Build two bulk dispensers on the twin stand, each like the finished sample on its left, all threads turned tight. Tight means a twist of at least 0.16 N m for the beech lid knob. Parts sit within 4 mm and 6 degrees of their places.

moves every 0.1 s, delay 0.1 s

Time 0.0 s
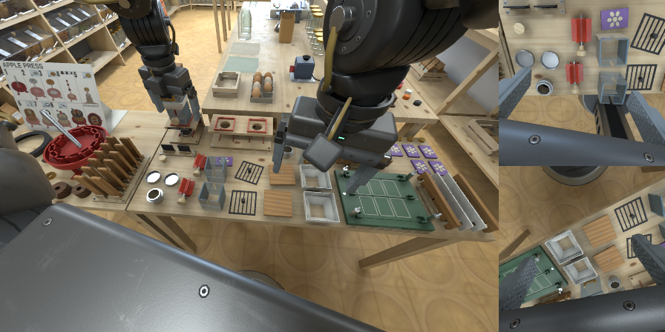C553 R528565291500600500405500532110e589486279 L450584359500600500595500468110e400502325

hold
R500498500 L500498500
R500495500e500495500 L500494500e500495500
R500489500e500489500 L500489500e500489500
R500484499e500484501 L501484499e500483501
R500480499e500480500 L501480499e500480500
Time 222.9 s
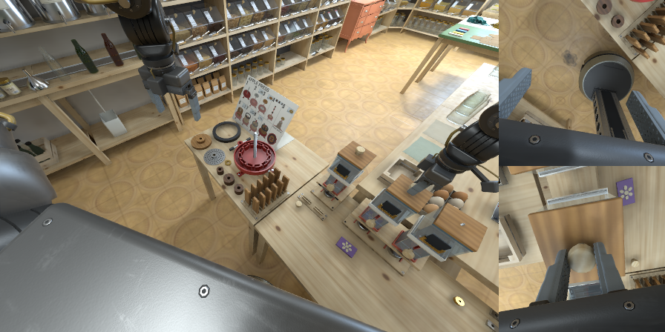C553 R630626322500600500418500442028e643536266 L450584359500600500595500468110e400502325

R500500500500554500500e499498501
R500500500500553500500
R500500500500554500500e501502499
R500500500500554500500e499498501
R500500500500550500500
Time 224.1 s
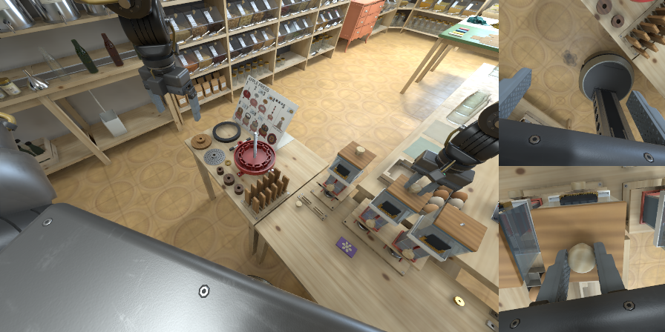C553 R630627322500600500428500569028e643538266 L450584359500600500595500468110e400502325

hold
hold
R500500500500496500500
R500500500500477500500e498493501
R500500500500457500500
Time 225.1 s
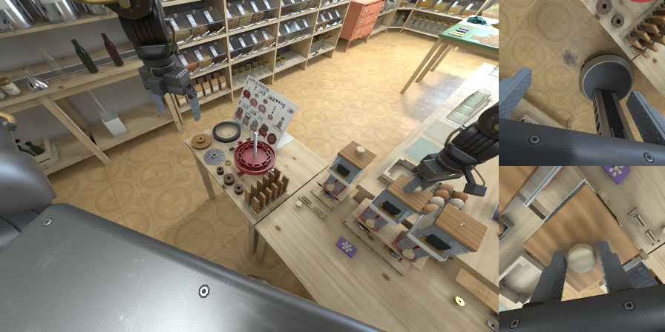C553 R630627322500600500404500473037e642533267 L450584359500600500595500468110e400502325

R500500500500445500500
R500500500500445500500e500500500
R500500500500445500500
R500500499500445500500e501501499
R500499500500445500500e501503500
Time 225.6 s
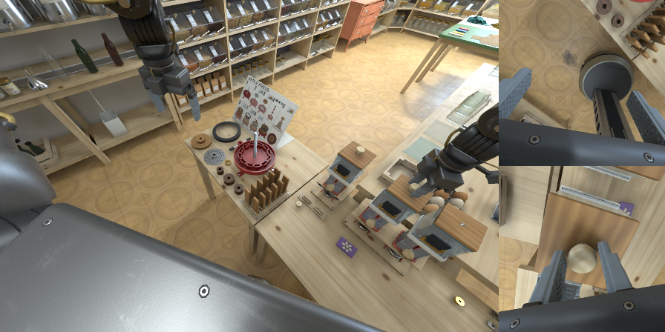C553 R630627322500600500473500404037e641531267 L450584359500600500595500468110e400502325

R500500499500445500500
R500500500500445500500e499499501
R500500500500445500500
R500500500500445500500e500500500
R500499500500444500500e501502499
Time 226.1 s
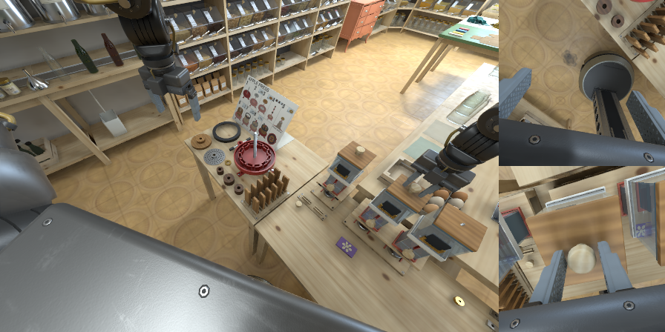C553 R630627322500600500568500427037e641531267 L450584359500600500595500468110e400502325

R500500500500445500500
R500500500500445500500e501501499
R500499500500445500500
R500500499500445500500e501500499
R500500500500445500500
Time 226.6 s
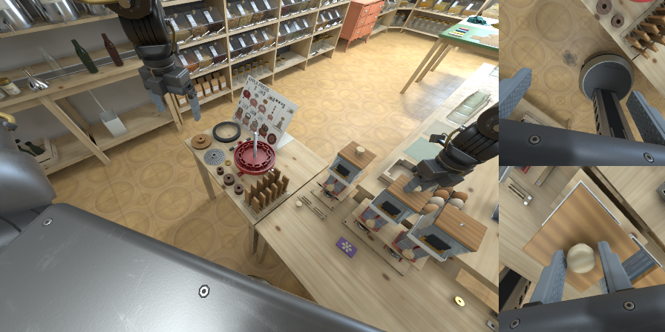C553 R630627322500600500598500520037e641532268 L450584359500600500595500468110e399502325

R500500499500445500500e500500500
R500499500500445500500e501502499
R500500500500445500500
R500500500500449500500
R500500500500468500500e500500500
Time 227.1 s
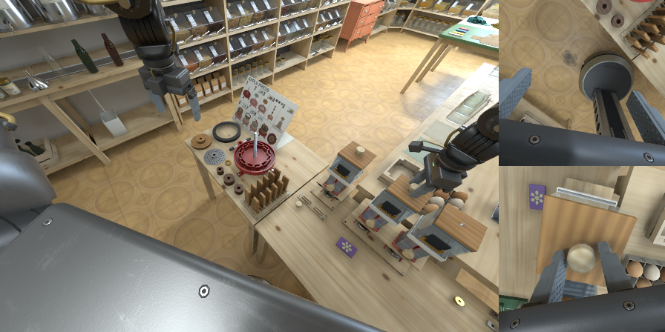C553 R630627322500600500534500594037e641531267 L450584359500600500595500468110e399502325

R500500500500488501500
hold
hold
R500500499500501500484
hold
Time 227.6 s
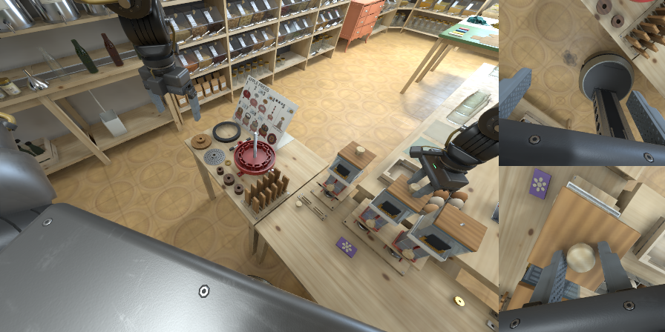C553 R630627322500600500515500599037e641531267 L450584359500600500595500468110e399502325

hold
hold
hold
hold
R500500500500501500492
R500500500500507500500
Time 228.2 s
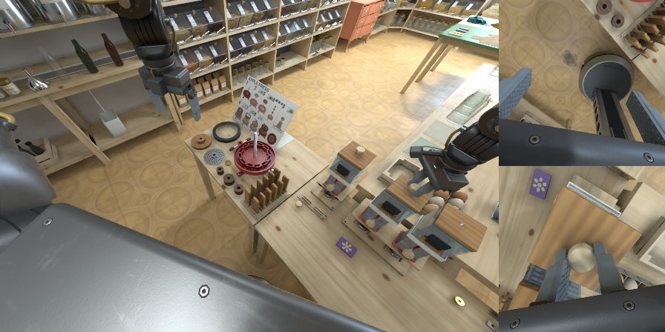C553 R630627322500600500516500599028e641531267 L450584359500600500595500468110e400502325

R500501500500517500500
R500501500500532500500
R500501500500544500500
R500501500500550500500
R500501500500551500500
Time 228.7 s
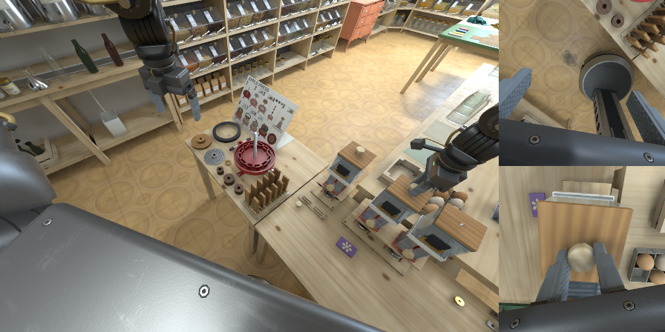C553 R630627322500600500564500577028e642534267 L450584359500600500595500468110e400502325

R500501501500552500500
R500501501500551500500e500504501
R500501500500551500500e499498501
R500501500500552500500
R500501501500551500500e499499501
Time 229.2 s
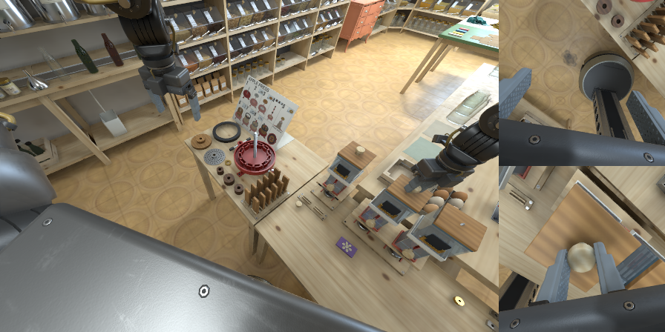C553 R630627322500600500600500492028e643536266 L450584359500600500595500468110e400502325

R500501501500551500500e498497502
R500501500500551500500
R500501500500551500500e501501499
R501501501500551500500e499499501
R501501501500552500500
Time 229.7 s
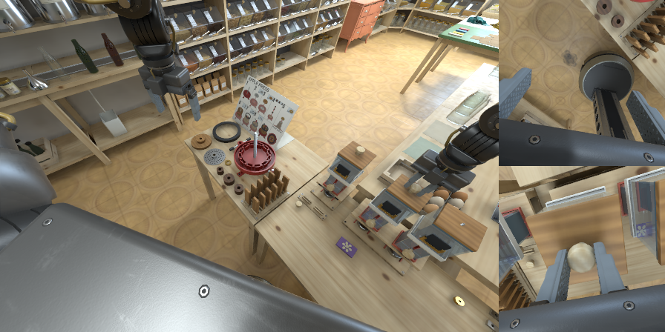C553 R630627322500600500552500414028e643537266 L450584359500600500595500468110e400502325

R500501500500552500500e500499500
R501501500500551500500
R501501500500551500500e500500500
R501501500500548500500e499496500
R500501500500534500500
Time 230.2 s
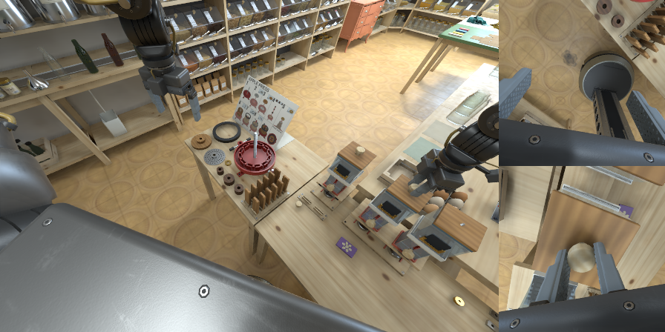C553 R630627322500600500460500408028e643537267 L450584359500600500595500468110e400502325

R501500500500519500500
R501500500500511500500
R501500500500509500500
R500500500500509500500
R500501500500510500500
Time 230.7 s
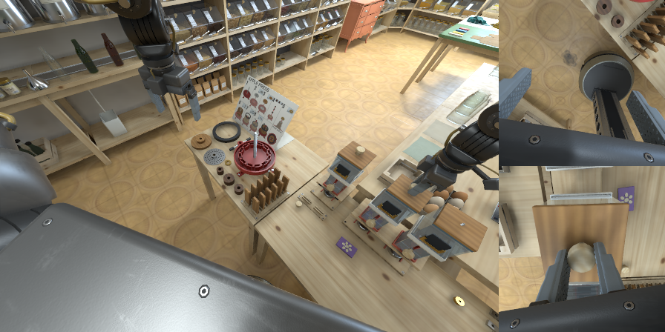C553 R630627322500600500433500425028e643536267 L450584359500600500595500468110e400502325

R500500500500510500500
R500500500500509500500
R501501500500509500500
R501500500500509500500
R500500500500510500500e499498501
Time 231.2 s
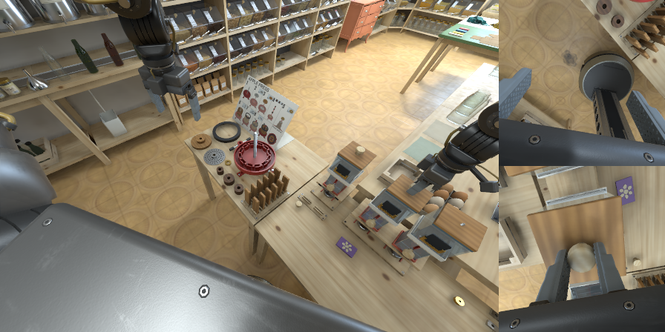C553 R630627322500600500421500438028e643537267 L450584359500600500595500468110e400502325

R500501500500509500500
R500501500500507500500
R501500500500505500500e500497499
R501500500500504500500e500496499
R501501500500504500500e500496499
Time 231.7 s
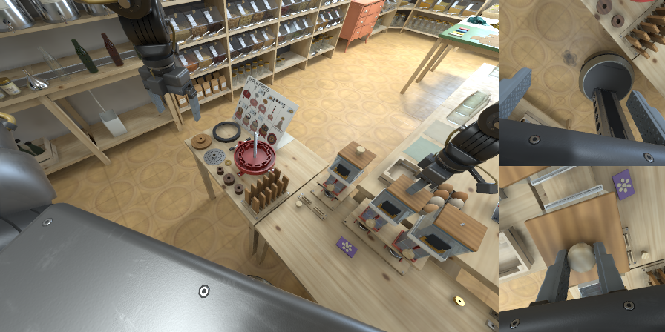C553 R630627322500600500414500448028e643536267 L450584359500600500595500468110e400502325

R500501500500503499500
R500500500500503499500
R501500500500504500500
R501500500501504500500
R501500500501504500500
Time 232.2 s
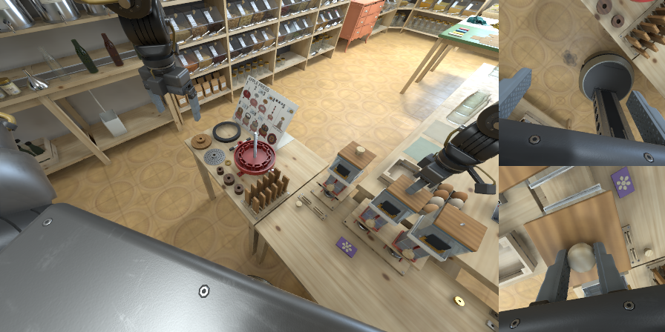C553 R630627322500600500412500453028e643536267 L450584359500600500595500468110e400502325

R501500500500504500500
R500500500500499500500
hold
hold
hold
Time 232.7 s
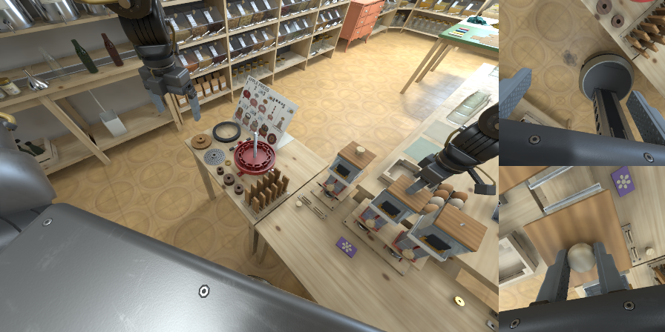C553 R630627322500600500411500454028e643536266 L450584359500600500595500468110e400502325

hold
hold
R500500500500497500500
R500500500500495500500
hold
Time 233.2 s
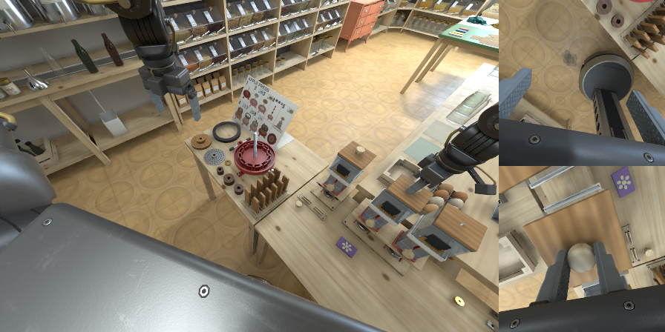C553 R630627322500600500413500451028e643536267 L450584359500600500595500468110e400502325

hold
R500500500500499500538
hold
R500500500500500500500
hold
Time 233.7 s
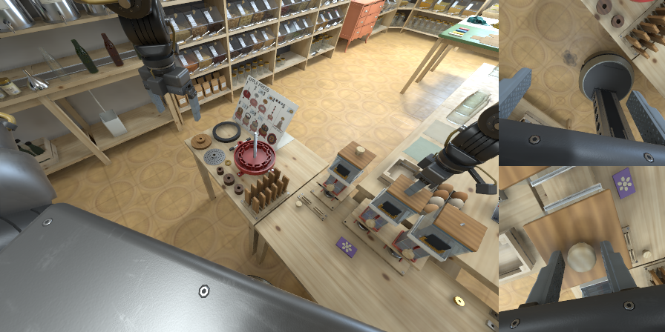C553 R630627322500600500414500449049e643536267 L450584359500600500595500468110e400502325

hold
hold
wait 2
R500492499
R499484500
R493479502
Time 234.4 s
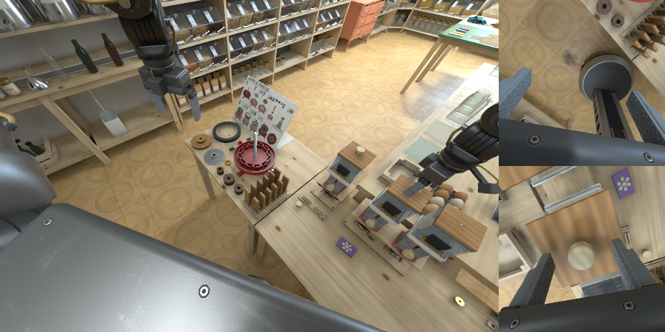C553 R630625322500600500413500450066e643535266 L450584359500600500595500468110e399502325

R484478505e491481506
R469482510500497500500e484478514
R455488516500494500500e478485523
R447495519500489500500e475493528
R446503519500485500500e472498531
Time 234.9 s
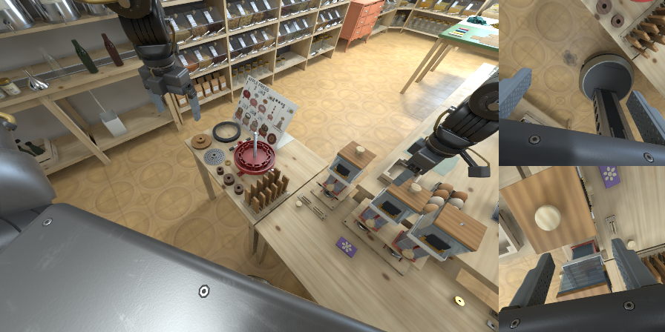C553 R615616327500600500417500444066e637526272 L450584359500600500595500468110e400502325

R448510518500481500500
R450517517500479500500
R453523516500478501500
R455529515500476501500
R458535514500475500500
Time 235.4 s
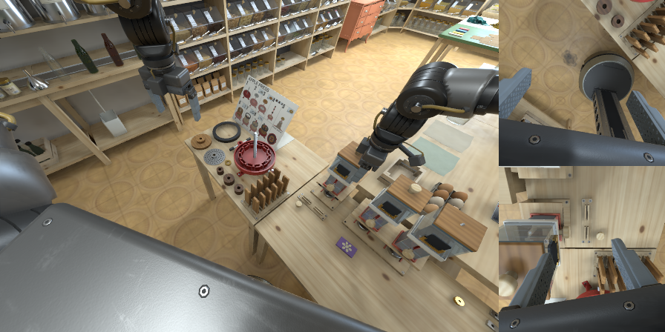C553 R588624336500600500443500418066e621529288 L450584359500600500595500468110e400502325

R461539514500474500500
R466543512500474500500
R472547510501475500500
R477550508501476501500
R480552506501476501500
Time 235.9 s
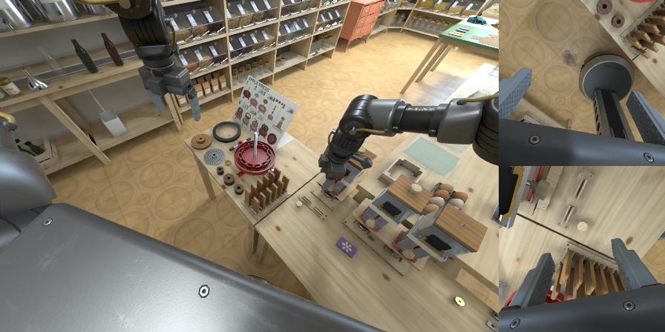C553 R569647342500600500487500401066e603544300 L450584359500600500595500468110e400502325

R484552505501478500500
R487554505501479500500
R490555504501482500500e476546503
R493555503501485500500e478550498
R496553501500490500500e479551493
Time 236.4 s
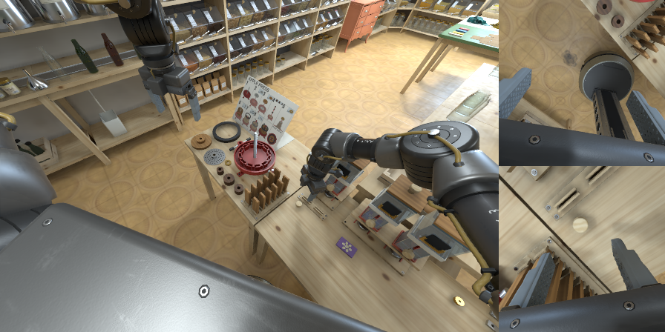C553 R561676345500600500526500403066e589565305 L450584359500600500595500468110e400502325

R499546500500495500500e479544492
R500535500e482534492
R501522501501500499500e487523493
R501511500
hold
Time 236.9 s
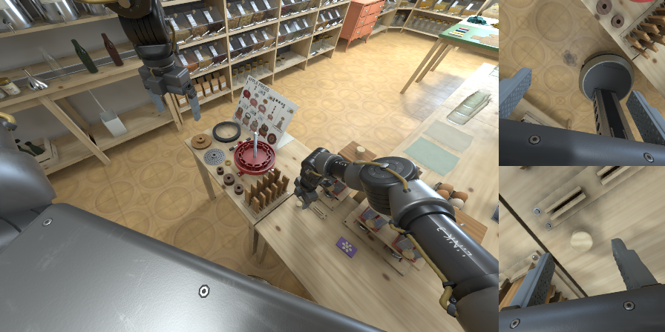C553 R560695345500600500533500406066e578586301 L450584359500600500595500468110e400502325

hold
hold
hold
hold
R500500500500500500471
hold
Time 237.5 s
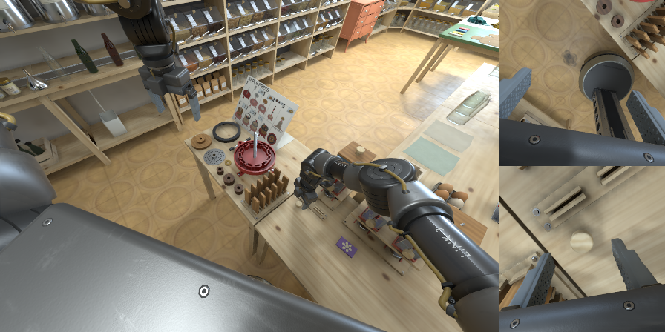C553 R560696345500600500533500406066e578587301 L450584359500600500595500468110e400502325

R500500499
hold
hold
hold
R501503500
R501508500
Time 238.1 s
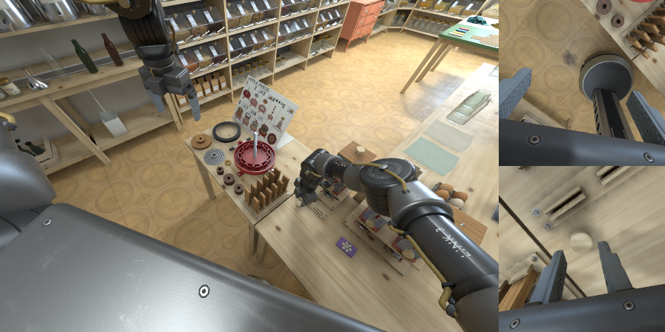C553 R560696345500600500533500406037e578587301 L450584359500600500595500468110e400502325

R500513500
R500517501
R500518500
R500514500e483517492
R500508500e488511494
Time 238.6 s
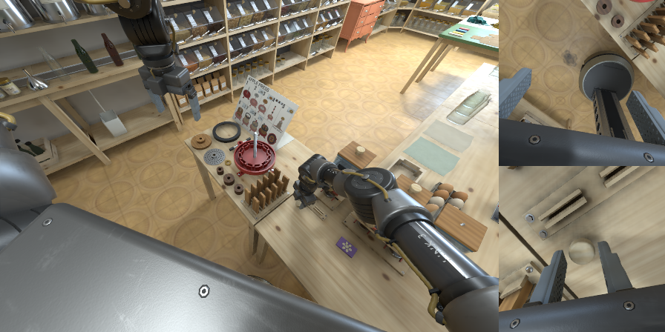C553 R560703345500600500533500406037e571594298 L450584359500600500595500468110e400502325

Re495505497
hold
hold
hold
R500500500500500500484
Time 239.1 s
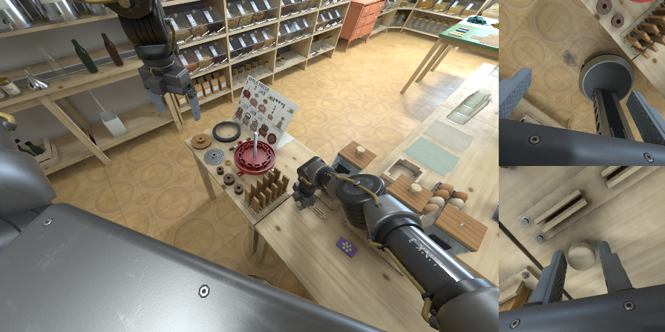C553 R560705345500600500533500406037e568597297 L450584359500600500595500468110e400502325

hold
hold
hold
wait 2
R500500500500500500492
hold
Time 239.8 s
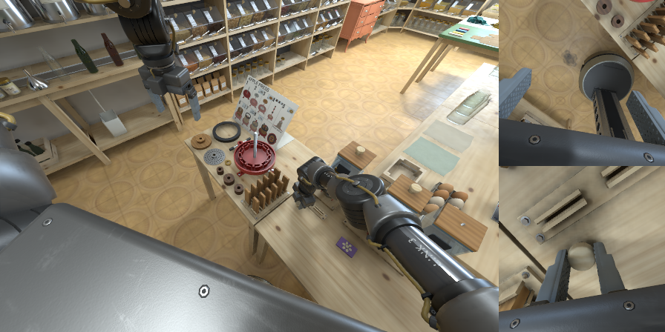C553 R560705345500600500533500406028e567597297 L450584359500600500595500468110e400502325

hold
R501491499
R502481497
R506469491500499501500
R509461484500497501500e559471501
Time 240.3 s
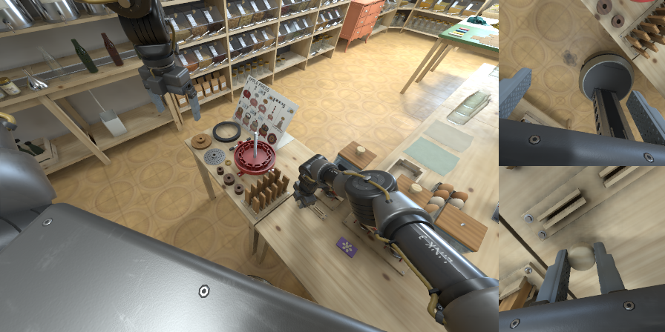C553 R561701345501600500533500406028e574593298 L450584359500600500595500468110e400502325

R514455478500491500500
R517455473499484500500
R521457469499479500500
R523459469499476500500
R525461469499472500500
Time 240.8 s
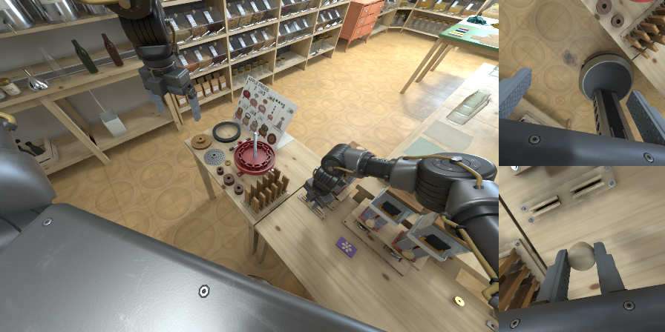C553 R568679333500600501552501415028e604576297 L450584359500600500595500468110e399502325

R527463470499470500500
R529465471499469500500
R529466473499469500500e530465482
R529468475499469500500
R529469476499469500500
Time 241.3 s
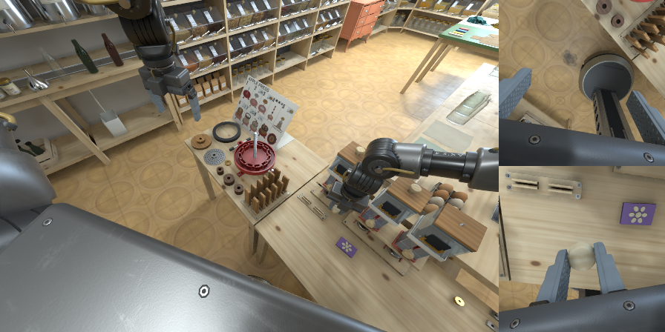C553 R582659318500600501589501454028e624557288 L450584359500600500595500468110e399502325

R530470478499468500500
R531470479499469500500
R532471480499469500500
R534471481500469499500
R536471482500469499500e520475466
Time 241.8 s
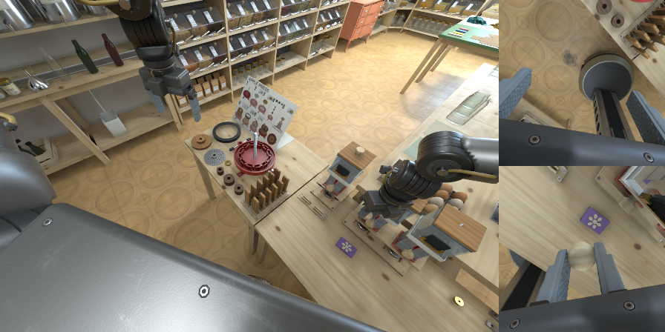C553 R599643307500600500599500511028e639543273 L450584359500600500595500468110e399503325

R537470483499469500500e519475463
R539470485499469500500e517479462
R543471486500470500500e516483460
R546472487500472500500
R547474489500474500500
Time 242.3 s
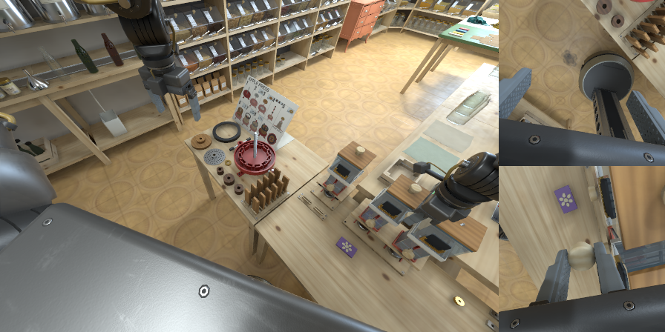C553 R620627298500600500578500563028e650530252 L450584359500600500595500468110e400502325

R549477491500476499500
R550482494500480499500
R546493497499488499500
R539504500499495499500e501501496
R525512501
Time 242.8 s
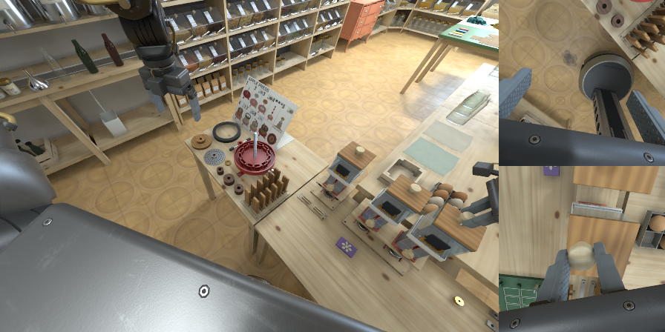C553 R645617294499600500549500587028e654528238 L450584359500600500595500468110e400502325

R511514501
R502510501
hold
hold
hold
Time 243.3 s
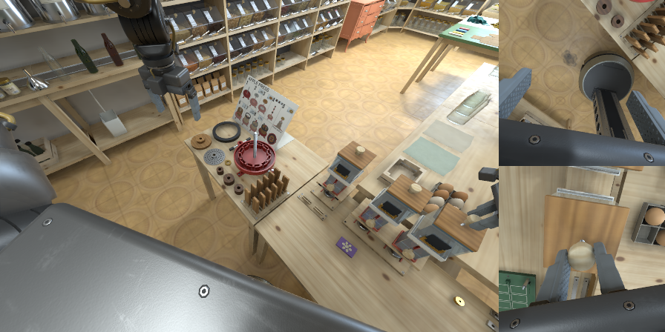C553 R652621295500600500548500588028e654529238 L450584359500600500595500468110e399502325

R500504500
R500508500
R500510500
R500509500
R500505500501499500500
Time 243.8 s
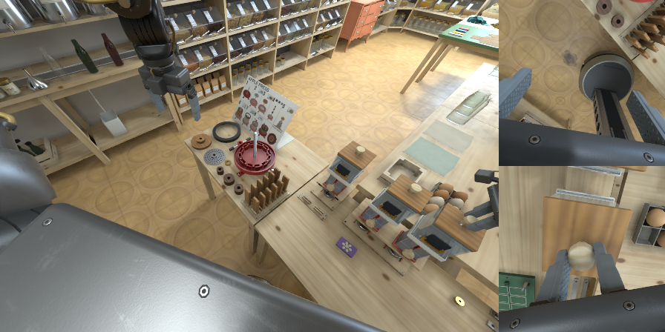C553 R652624295500600500548500588028e655531239 L450584359500600500595500468110e399502325

R500502500
hold
hold
R500502500
R500502500500500500500
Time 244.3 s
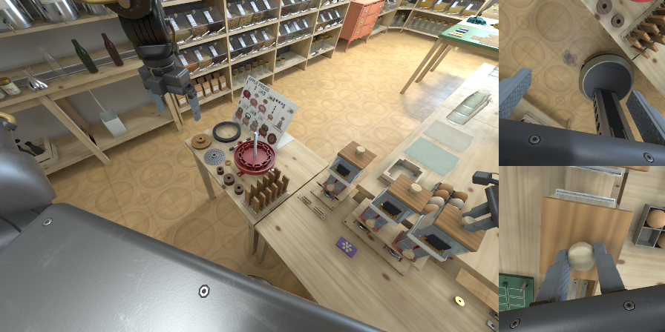C553 R652625295500600500547500588028e655531239 L450584359500600500595500468110e400502325

R500502500500503500500
R500502500500520500500
R500502500500541500500
R500502500500552501500
R500502500501555501500
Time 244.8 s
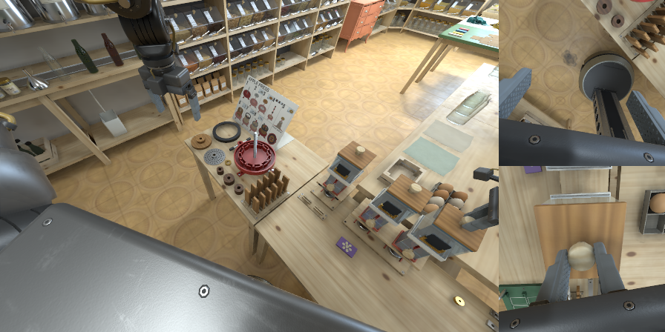C553 R652625295500600500571500570028e655533239 L450584359500600500595500468110e400502325

R500502500500554500500
R500502500500555500500
R500502500500555500500
R501502500500555500500e501503499
R501502500500555500500
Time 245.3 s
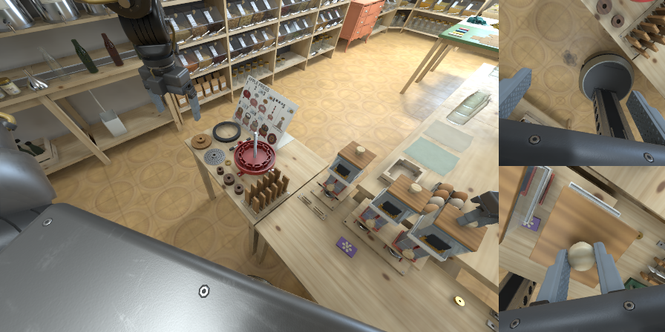C553 R652625295500600500597500478028e656537238 L450584359500600500595500468110e400502325

R501502500500555500500
R500502500500555501500
R500502500500555501500e500498499
R501502499500555500500
R501502499500555500500e500501500
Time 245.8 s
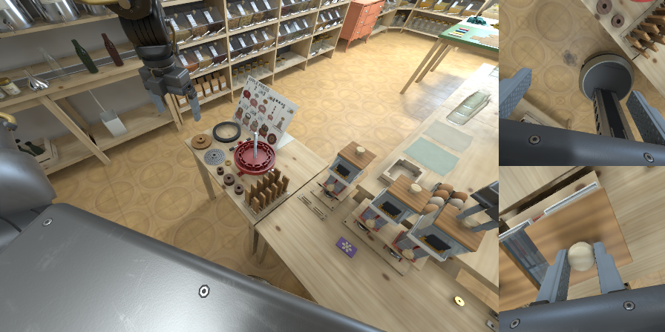C553 R652625295500600500533500406028e656538238 L450584359500600500595500468110e400502325

R501502499500555500500
R501502499500555500500e500500500
R501502499500555500500e499495501
R500502499500555500500
R500501499500555500500
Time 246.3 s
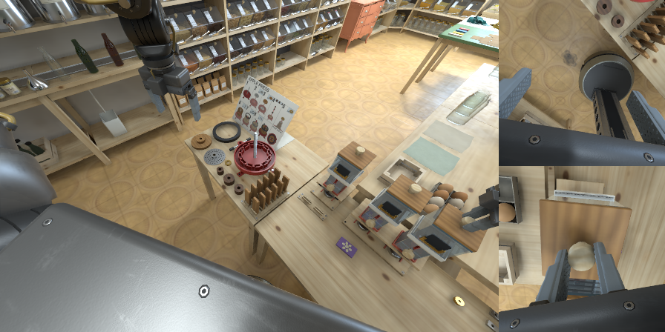C553 R652625295500600500438500422028e656537238 L450584359500600500595500468110e400502325

R501501499500555500500e501503498
R501502500501554500500e500498499
R500501499500555500500
R500501499500555500500e500501500
R500501500500555500500
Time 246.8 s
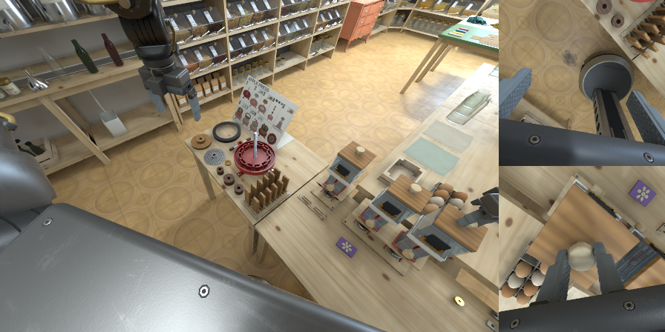C553 R652625295500600500401500511028e656538237 L450584359500600500595500468110e400502325

R500501500500554500500
R500501500500552501500
R500501500501534501500e500501500
hold
R500501500500502500500
